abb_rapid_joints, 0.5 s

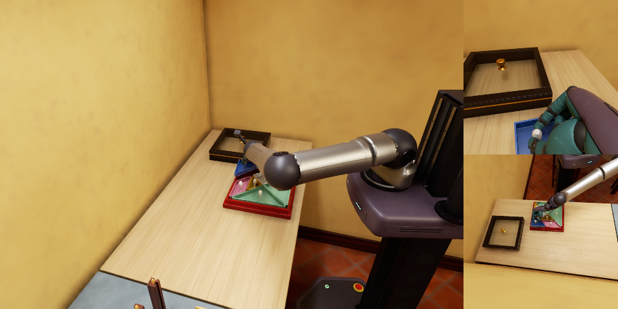R joints -20 90 -68 97 63 22 88, 493 -370 101, 45 -38 -81, -64 -77 0, 4, tips 15 32 124, 16 57 126, 7 45 63, -10 42 56, -22 41 51. Torso joints 757. Base. Camera 479 767 834, 6 -85 -52, -100 -6 -2
MoveAbsJ [-19.9,90.4,-68.2,96.5,63.0,22.1,87.9], vmax, fine, tool0;
g_MoveTo 4.2;
Set_thumb [15.1,31.9,124.2];
Set_index [15.9,56.8,125.7];
Set_middle [6.7,45.3,62.9];
Set_ring [-10.5,42.2,56.4];
Set_little [-21.8,41.4,51.3];
Set_torso [756.5];
Set_base [0.0,0.0,0.0];

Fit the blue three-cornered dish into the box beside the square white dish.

MoveAbsJ [-21.5,92.4,-69.3,97.8,62.3,24.9,92.2], vmax, fine, tool0;
g_MoveTo 0.0;
Set_thumb [16.6,41.0,121.6];
Set_index [17.3,47.9,122.6];
Set_middle [6.7,45.4,62.9];
Set_ring [-10.7,42.3,56.0];
Set_little [-21.4,41.3,51.5];
Set_base [-0.1,-0.2,0.0];
